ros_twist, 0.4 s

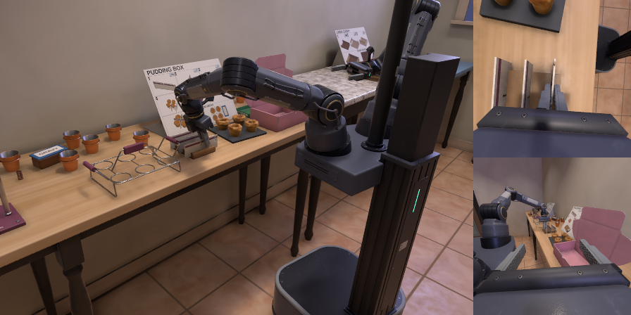R 338 -230 247, 19 98 -7, 98 -18 11, 110. L 399 444 47, 5 -35 -94, -99 -15 0, 7. Base. Camera -699 1095 598, 73 -53 -44, -58 -82 3

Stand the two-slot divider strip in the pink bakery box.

right_twist: {linear: {x: 0.000, y: 0.000, z: 0.000}, angular: {x: 0.00, y: 0.00, z: 0.00}}
right_gripper: {position: 0.110}
left_twist: {linear: {x: 0.000, y: 0.000, z: 0.013}, angular: {x: 0.00, y: 0.00, z: 0.00}}
left_gripper: {position: 0.000}
cmd_vel: {linear: {x: 0.000, y: 0.000}, angular: {z: 0.000}}
